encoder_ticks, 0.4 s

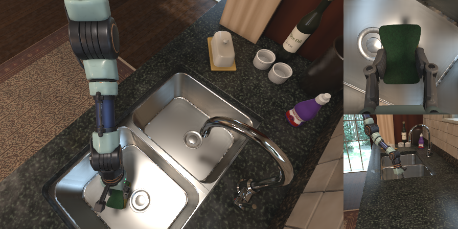R joints 46 17 42 -7 -39 17, 310 -343 99, 19 -30 -94, -85 -53 0, 46. Torso joints 485. Base. Camera 468 -247 836, -28 33 -90, 74 67 2
2569,2243,2528,1973,1600,2237,46,485,0,0,2048

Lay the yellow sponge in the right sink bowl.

2569,2247,2517,1972,1608,2238,45,444,0,0,2048
